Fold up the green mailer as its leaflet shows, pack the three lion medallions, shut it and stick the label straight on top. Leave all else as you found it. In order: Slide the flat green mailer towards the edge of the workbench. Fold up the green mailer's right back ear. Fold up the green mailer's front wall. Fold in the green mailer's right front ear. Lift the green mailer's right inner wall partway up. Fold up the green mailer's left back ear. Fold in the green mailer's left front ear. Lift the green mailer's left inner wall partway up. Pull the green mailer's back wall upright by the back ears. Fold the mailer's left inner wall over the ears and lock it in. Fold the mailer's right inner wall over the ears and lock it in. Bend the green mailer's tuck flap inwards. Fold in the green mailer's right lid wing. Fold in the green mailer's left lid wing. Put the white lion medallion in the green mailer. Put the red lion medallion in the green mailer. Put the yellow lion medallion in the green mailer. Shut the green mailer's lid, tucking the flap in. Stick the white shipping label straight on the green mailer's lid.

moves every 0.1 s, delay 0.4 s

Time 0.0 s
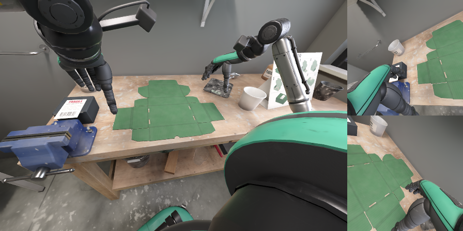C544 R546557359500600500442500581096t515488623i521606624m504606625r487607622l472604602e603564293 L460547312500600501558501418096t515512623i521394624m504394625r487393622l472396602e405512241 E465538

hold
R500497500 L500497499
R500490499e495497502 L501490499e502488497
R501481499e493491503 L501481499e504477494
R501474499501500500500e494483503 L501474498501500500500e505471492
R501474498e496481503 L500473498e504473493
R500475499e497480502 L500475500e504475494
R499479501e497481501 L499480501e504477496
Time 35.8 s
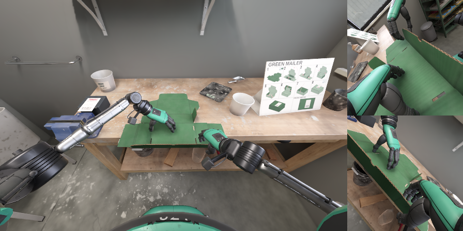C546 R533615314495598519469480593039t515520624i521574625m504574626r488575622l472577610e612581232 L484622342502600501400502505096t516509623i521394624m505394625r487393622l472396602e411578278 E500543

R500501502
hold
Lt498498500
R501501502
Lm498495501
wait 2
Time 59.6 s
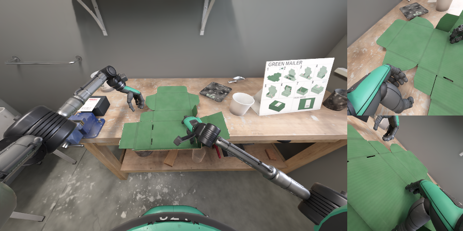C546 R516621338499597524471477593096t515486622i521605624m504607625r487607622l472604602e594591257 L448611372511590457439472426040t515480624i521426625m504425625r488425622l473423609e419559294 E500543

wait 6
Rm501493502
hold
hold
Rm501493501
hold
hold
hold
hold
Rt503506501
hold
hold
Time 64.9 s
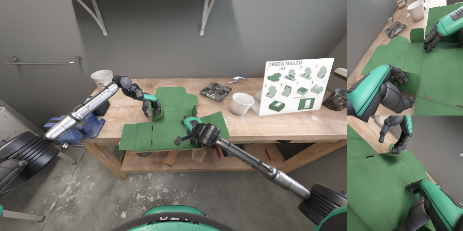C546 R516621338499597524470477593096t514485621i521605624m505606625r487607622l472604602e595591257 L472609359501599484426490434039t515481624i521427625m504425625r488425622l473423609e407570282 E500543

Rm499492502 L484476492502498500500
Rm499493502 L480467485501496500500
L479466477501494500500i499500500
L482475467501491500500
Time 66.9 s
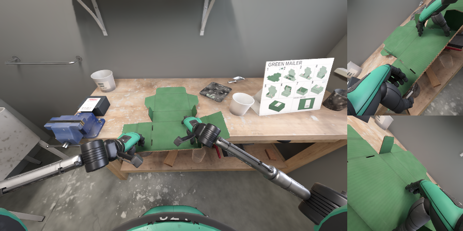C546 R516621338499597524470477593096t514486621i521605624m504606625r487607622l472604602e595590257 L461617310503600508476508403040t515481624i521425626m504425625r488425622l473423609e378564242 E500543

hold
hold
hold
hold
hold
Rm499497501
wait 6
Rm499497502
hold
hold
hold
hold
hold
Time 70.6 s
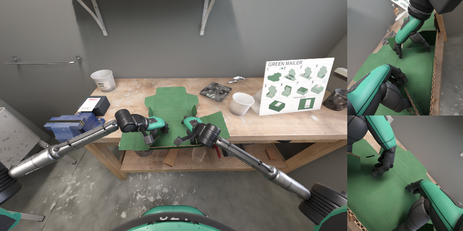C546 R516621338499597524470477593096t514486621i521605624m504606625r487607622l472604602e595590257 L484619331505600504428507431041t514481625i521425626m504425625r488425622l473423609e394575264 E500543

L486491515499493502500t501501500
Rm499498502 L477486520500487502500t501502500
L471485515500483501500t500503500
L468487507501482500500
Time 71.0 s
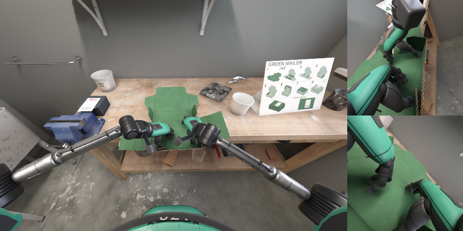C546 R516621338499597524470477593096t514486621i521605624m504606625r487607622l472604602e595590257 L490621324508600504422509438038t515478624i521425626m504425625r488425622l473423609e394577263 E500543

L467488503502481499500
Rm498498500 L469491501502481498500t499500500
L470493499503482498500
L471494497504482498500e484484480
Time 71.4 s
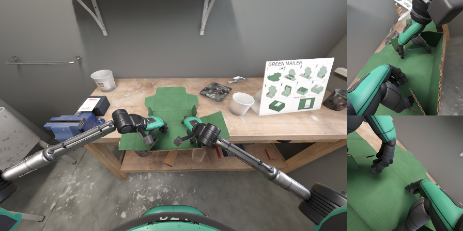C546 R516621338499597524470477593096t514486621i521605624m504606626r487607622l472604602e595590257 L483616329506600505431507428039t516479624i521425626m504425625r488425622l473423609e391574262 E500543

L472495496505481499500e484483480
Rm499498501 L472496495505481499500
L474500493506483498500
L476505490508484499500
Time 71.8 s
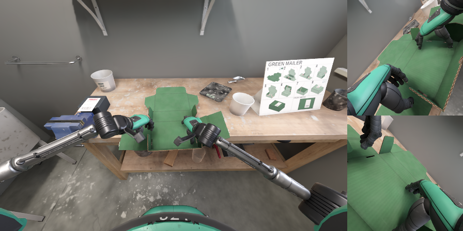C546 R516621338499597524470477593096t514486621i521605624m504606626r487607622l472604602e595590257 L469611329506599509454511412041t515481624i521425626m504425625r488425622l473423609e383568253 E500543

L479510485511486500500
L483515481514487500500
Rm499499501 L485518479515488499500
L486517480514489499500
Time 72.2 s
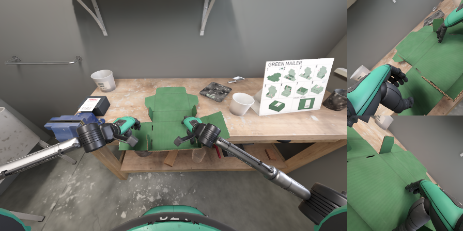C546 R516621338499597524470477593096t514486621i521605624m504606625r487607622l472604602e595590257 L455609326505598521484522404041t515481624i521425626m504425625r488425622l473423609e377561244 E500543

L492511488509494500500
hold
hold
hold
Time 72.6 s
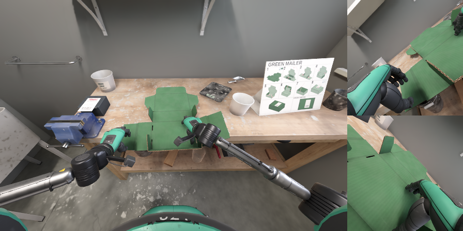C546 R516621338499597524470477593096t514486621i521605624m504606625r487607622l472604602e595590257 L447613319500593538501538407041t515481624i521425626m504425625r488425622l473423609e375557235 E500543

hold
hold
hold
L499501503
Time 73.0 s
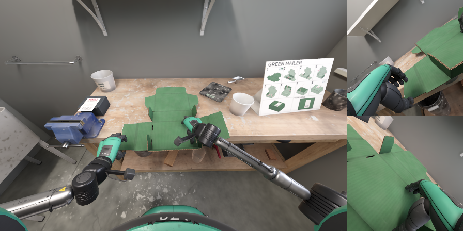C546 R516621338499597524470477593096t514487621i521605624m504606625r487607622l472604602e595590257 L444617315498588548508548413041t515481624i521425626m504425625r488425622l473423609e375558233 E500543

hold
L500501503
hold
hold
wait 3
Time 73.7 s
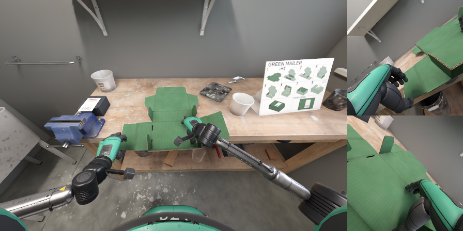C546 R516621338499597524470477593096t514487621i521605624m504606625r487607622l472604602e595590257 L444617315498588548508548413041t515481624i521425626m504425625r488425622l473423609e375558233 E500543

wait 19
Rm499499500
hold
hold
hold
hold
Rm499498501
hold
Rm499498502
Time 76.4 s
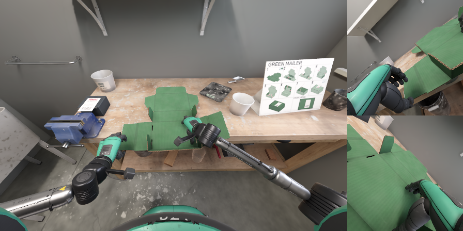C546 R516621338499597524470477593096t514487621i521605624m504607625r487607622l472604602e595590257 L444617315498588548508548413041t515481624i521425626m504425625r488425622l473423609e375558233 E500543

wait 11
Rm499499500
hold
hold
hold
hold
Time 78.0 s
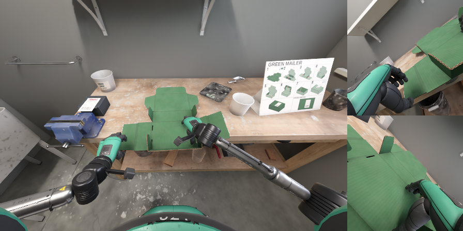C546 R516621338499597524470477593096t514487621i521605624m504606626r487607622l472604602e595590257 L444617315498588548508548413041t515481624i521425626m504425625r488425622l473423609e375558233 E500543

L499510504507496501500
L498520504514493502500
Rm499499501 L498524503516493502500
L498523504516493503500
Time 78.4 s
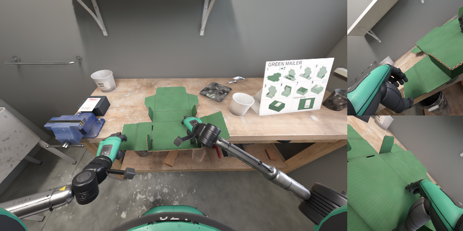C546 R516621338499597524470477593096t514487621i521605624m504607625r487607622l472604602e595590257 L444617315498588548508548413041t515481624i521425626m504425625r488425622l473423609e375558233 E500543

Rm499498502 L499519510514494502500
L499512516509497502500
L499503522504500502500
L499495524499503502500
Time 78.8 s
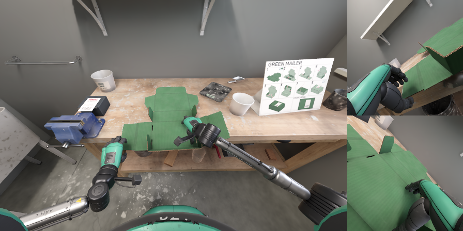C546 R516621338499597524470477593096t514487621i521605624m504607625r487607622l472604602e595591257 L443624316490577564514564425041t515481624i521425626m504425625r488425622l473423609e379569230 E500543

L500486517496507505500
L503480508493511508500
Rm500499500 L505477503492513509500
L505477502492514509500
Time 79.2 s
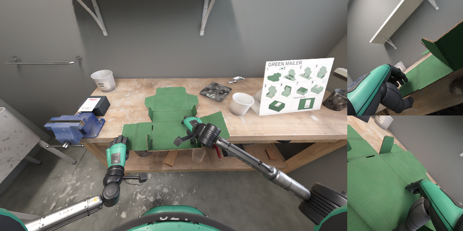C546 R516621338499597524470477593096t514487621i521605624m504606626r487607622l472604602e595590257 L442627323486568572514573433041t515481624i521425626m504425625r488425622l473423609e385579230 E500543

L506478501492514509500t500498500
Rm501498501 L507481501491514509500
Rm502498501 L508485501490513509500
L509488501490513509500t500496500
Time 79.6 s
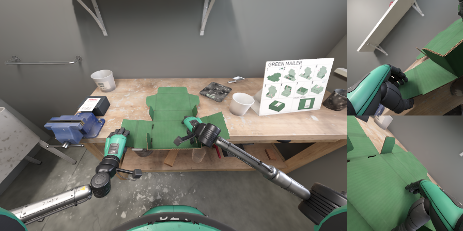C546 R516621338499597524470477593096t515487621i521605624m503606626r487607622l472604602e595591257 L443620325488573567497568426042t515482624i521425626m504425625r488425622l473423609e380570233 E500543

Rm503498501 L510489501490513509500t500495500r500501500
L510490501490513509500t500494500
L509490500489513509500
Rm502498500 L509490500489513509500t499494499
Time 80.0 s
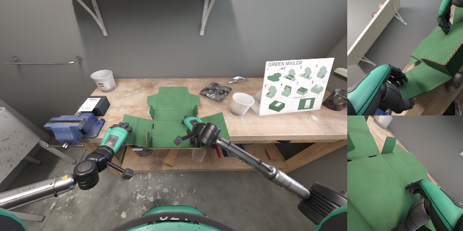C546 R516621338499597523471478593096t516487622i521605624m502607625r487607622l472604602e594591257 L447611325491580559470554421044t515484625i521425626m504425625r488424622l473423609e375558235 E500543

Rm502498500 L510490500489512509500
L513490500489512508500t499495499r500501500
L519488500488513507500
L524487501487513505500
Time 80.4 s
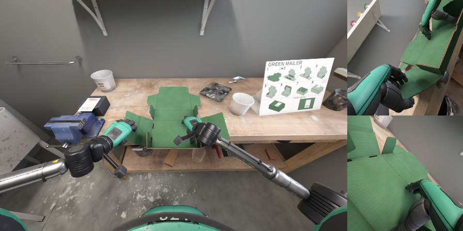C546 R516621338499597523471478593096t516487622i521605624m504607626r487607622l472604602e594591257 L451607324490586550450539422042t516482625i521425626m504425625r488424622l473423609e373551238 E500543

L527487501487513503500e512515529
Rt502504501 L528488501487513503500t498498500
Rm501498501 L530490502487512502500
L529494502488510501500t499499500
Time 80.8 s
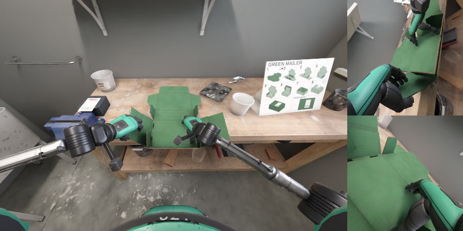C546 R516621338499597523471478593096t516488622i521605624m504607625r487607622l472604602e594591257 L458602322487592536431517430039t516479624i521425626m504425625r488425622l473423609e374553243 E500543

hold
L499501501500499499500t500500499
L480506500506492499500
Rm500498502 L466511500509487499500t501500500
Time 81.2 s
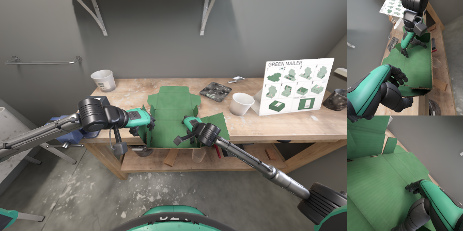C546 R516621338499597523471477593096t516487622i521605624m505606625r487607622l472604602e594591257 L470597321488597521418502442039t514479624i521425626m504425625r488426622l473423609e381560256 E500543

L463516500510485499500t501501500
L466519500509485498500
L472520497505486498500t501501500
L478519494500488498500
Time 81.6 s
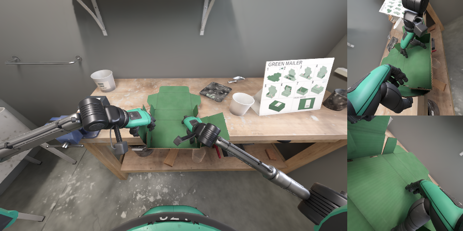C546 R516621338499597524471477593096t516487622i521605624m505606625r487607622l472604602e594591257 L467598321488597523421504438039t513479624i521425626m504425625r488426622l473423609e381561257 E500543

L486517488493491498500
L493514484487493498500
Rm500498500 L497508490490496499500
hold
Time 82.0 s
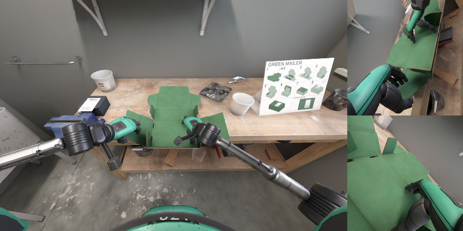C546 R516621338499597524471477593096t516488622i521605624m504606626r487607622l472604602e595591257 L453605319485594530437514424040t515480624i521425626m504425625r488426622l473423609e374551243 E500543

hold
hold
hold
hold
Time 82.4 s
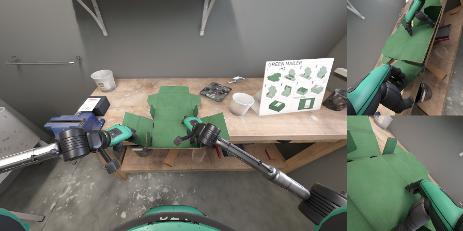C546 R516621338499597524471477593096t516488622i521605624m504606625r487607622l472604602e595591257 L450610313485598517444506418040t515480624i521425626m504425625r488426622l473423609e373548240 E500543

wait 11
Rm500498502
hold
hold
hold
hold
Rm500498500
